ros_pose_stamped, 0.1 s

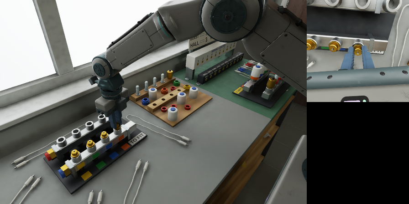R 652 223 108, 0 0 -100, 21 -98 0, 17. Base. Camera 189 502 571, 57 -58 -58, -71 -70 0
pose: {position: {x: 0.6525, y: 0.2227, z: 0.1079}, orientation: {x: -0.994, y: -0.106, z: -0.002, w: 0.001}}
gripper: {position: 0.0165}
base: {forward: 0.0000, left: 0.0000, turn_left: 0.000}

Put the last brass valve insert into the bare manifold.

pose: {position: {x: 0.6525, y: 0.2224, z: 0.0886}, orientation: {x: -0.994, y: -0.106, z: -0.001, w: 0.000}}
gripper: {position: 0.0000}
base: {forward: -0.0001, left: 0.0000, turn_left: 0.000}
